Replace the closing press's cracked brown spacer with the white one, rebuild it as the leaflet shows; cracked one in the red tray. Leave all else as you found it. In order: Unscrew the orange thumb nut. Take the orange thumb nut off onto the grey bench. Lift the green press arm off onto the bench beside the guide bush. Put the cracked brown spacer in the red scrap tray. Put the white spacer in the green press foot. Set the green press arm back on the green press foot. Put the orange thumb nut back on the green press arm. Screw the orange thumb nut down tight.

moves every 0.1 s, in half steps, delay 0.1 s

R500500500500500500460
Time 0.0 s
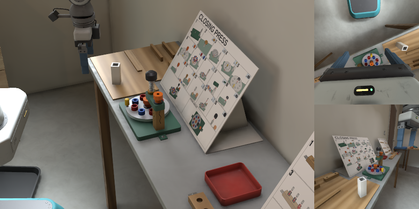C533 R440696603500600500500500600110e352609601

R515492494500500500460
R537482486500502500460
R563476476500508500460
R582474468500514500460
R593478464500524500460
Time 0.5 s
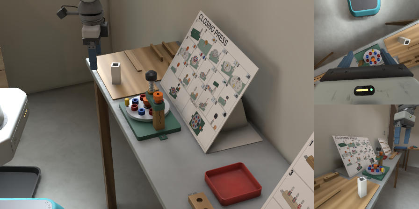C533 R449692600500600501503499600079e358610601

R599484462500534500468
R599494462499544498500
R597504463499552498500
R595510463499558498500
R595514463499560498500
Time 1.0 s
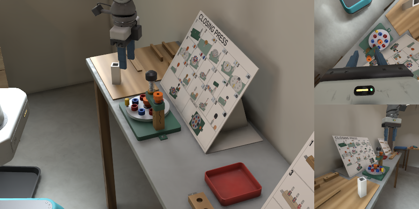C533 R471690591500600501533500594050e380615598

R590514465499558498500
R580514469500554500500
R565510473499544498500
R546508480499530498500
R524504491499518498500
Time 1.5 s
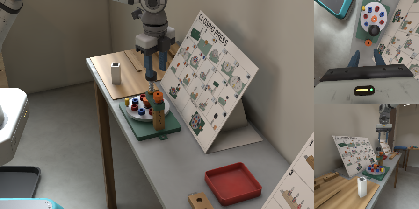C533 R494693582500600500575500566042e401625594

R510502498
R502500499
hold
hold
hold
hold
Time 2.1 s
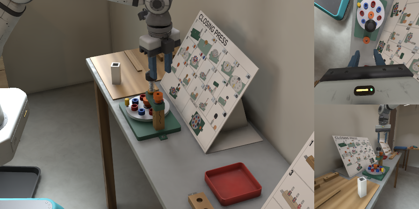C533 R496693582500600500578500562042e404627593

R491520510
R486544518
R486566520
R492572512
R496568506
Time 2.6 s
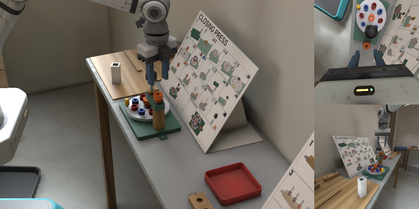C533 R494703585500600500578500562042e403626594

R496554501
R498542501
R499532498
R500518500
R500506500
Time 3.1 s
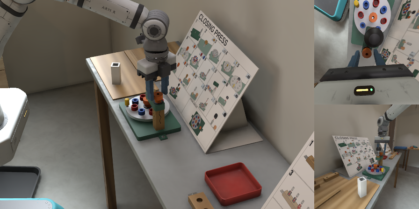C533 R493715585500600500578500562042e405627594

hold
R500500500500500500460
R500500500500500500460
R500500500500500500460
hold
R500498500500500500466
hold
